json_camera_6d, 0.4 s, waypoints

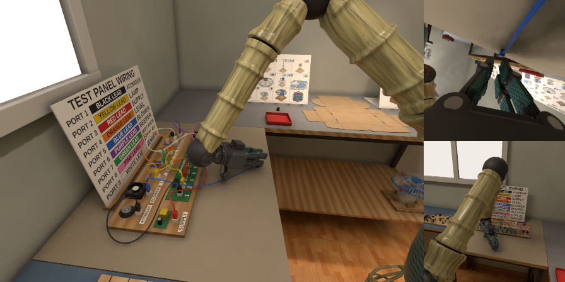R 162 58 738, 84 11 53, -43 -47 77, 14. Camera 462, 0 -86 -51
{"arm": {"position": [0.162, 0.058, 0.738], "rotation": [-0.331, 0.879, 0.344, -0.434, -0.465, 0.772], "gripper": 0.014}}

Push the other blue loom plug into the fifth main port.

{"arm": {"position": [0.163, 0.060, 0.740], "rotation": [-0.332, 0.879, 0.343, -0.432, -0.465, 0.773], "gripper": 0.014}}
